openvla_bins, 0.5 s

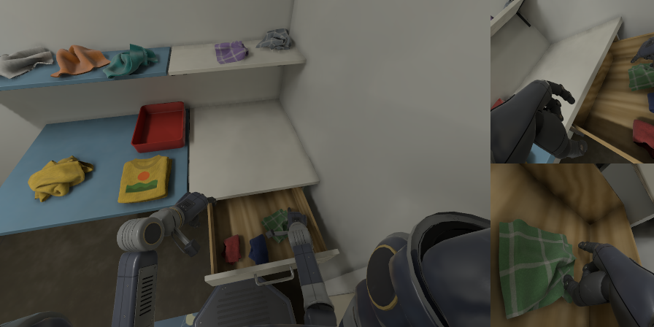R 212 286 836, 18 61 77, 9 -79 60, 16, tips 24 51 118, 24 131 110, 6 34 76, -9 33 67, -20 33 62. L -131 166 611, 9 48 87, -49 78 -38, 42, tips 12 -8 125, 21 -88 125, 6 -44 68, -10 -41 61, -21 -40 55. Base. Head -10 52. Camera 1426, -1 -62 -79

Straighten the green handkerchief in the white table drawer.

128 128 128 128 128 128 97 118 105 138 128 128 128 128 128 128 128 128 128 128 128 128 128 128 128 128 128 128 112 128 128 128 128 128 128 128 128 128 128 128 128 128 128 128 128 128 128 128 128
